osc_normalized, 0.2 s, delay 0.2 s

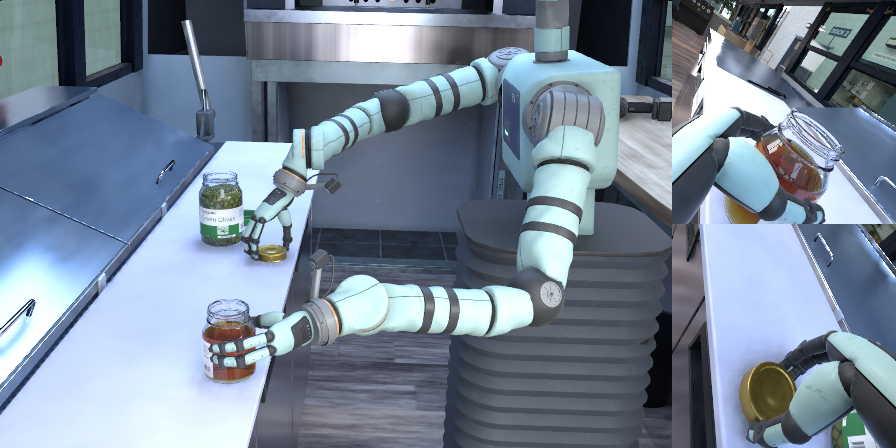R 551 196 927, 0 0 -100, 74 67 0, 55, tips 13 4 104, 18 72 105, 3 71 105. L 555 620 965, 99 -3 -14, -3 -100 -1, 64, tips 13 0 104, 18 -76 105, 4 -76 105. Camera 377 1508 1434, 4 -94 -33, -100 -5 2

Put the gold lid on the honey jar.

[0.000, 0.000, 0.000, 0.000, 0.000, 0.000, 0.08, 0.009, 0.144, -0.025, -0.003, -0.090, -0.012, 0.000, -0.026, -0.008, 0.000, 0.000, 0.000, 0.000, 0.000, 0.000, -0.08, 0.010, -0.135, -0.031, -0.006, 0.092, -0.010, 0.000, 0.054, -0.006]
